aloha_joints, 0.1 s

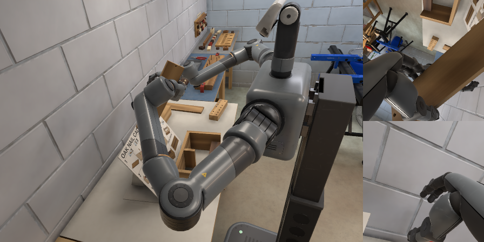R joints 53 77 -71 107 1 -28 110, 691 -210 302, 49 30 -82, 87 -7 50, 68, tips 17 5 124, 27 89 125, 6 89 125, -16 89 121. L joints 29 79 -16 128 -57 44 23, 454 50 479, 73 -69 -1, 53 55 64, 69, tips 17 -6 124, 28 -92 125, 6 -91 125, -16 -89 121. Torso joints 780. Base. Camera -7 775 892, 41 -72 -57, -89 -44 -8
[0.511, 1.386, -0.271, 2.230, -0.992, 0.764, 0.403, 0.72, 0.017, -0.006, 0.124, 0.028, -0.092, 0.125, 0.006, -0.091, 0.125, -0.016, -0.089, 0.121, 0.930, 1.350, -1.232, 1.860, 0.010, -0.482, 1.921, 0.71, 0.017, 0.005, 0.124, 0.027, 0.089, 0.125, 0.006, 0.089, 0.125, -0.016, 0.089, 0.121, 0.780, 0.000, 0.000, 0.000]

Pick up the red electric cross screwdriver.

[0.511, 1.386, -0.270, 2.230, -0.991, 0.766, 0.402, 0.56, 0.019, -0.043, 0.118, 0.026, -0.067, 0.124, 0.006, -0.078, 0.123, -0.016, -0.083, 0.121, 1.180, 1.355, -1.442, 1.829, 0.391, -0.513, 1.632, 0.71, 0.017, 0.004, 0.124, 0.028, 0.089, 0.125, 0.006, 0.089, 0.125, -0.017, 0.089, 0.121, 0.780, 0.000, 0.000, 0.000]
